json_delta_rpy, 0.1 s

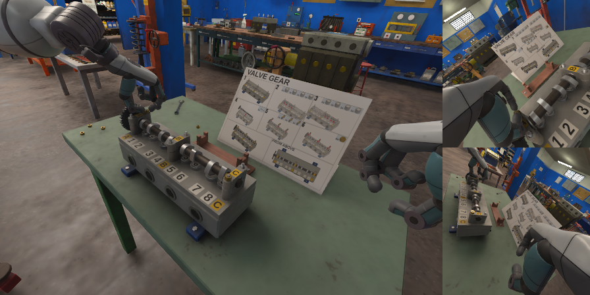R 666 -415 221, -1 0 -100, 70 72 -1, 10, tips 24 37 133, 26 80 135, 9 54 92. L 643 198 162, 0 0 -100, -96 28 1, 2, tips 29 -42 133, 28 -73 136, 9 -55 79. Base. Camera 341 -347 448, 64 50 -58, 65 -76 6

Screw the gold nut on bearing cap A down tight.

{"left": {"grip": 0.09, "thumb": {"thumb_x": -1.9, "thumb_y": 5.3, "thumb_z": 0.9}, "index": {"index_x": -0.8, "index_y": -3.6, "index_z": 0.0}, "middle": {"middle_x": 0.0, "middle_y": 1.0, "middle_z": 5.1}}}
